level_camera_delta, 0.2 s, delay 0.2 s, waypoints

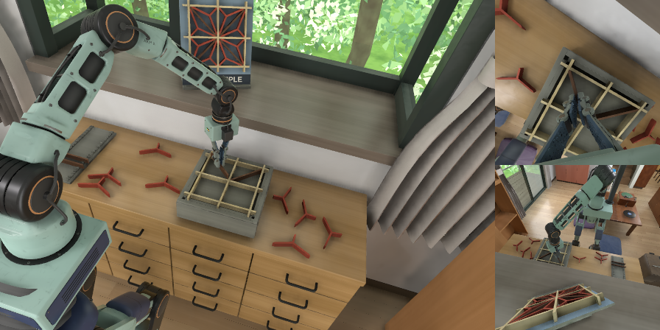R -3 809 846, 2 100 -1, 86 -1 51, 5. Base. Camera 934, 8 69 72, 99 -12 0

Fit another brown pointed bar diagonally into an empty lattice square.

R501505499503500502495 B500500500
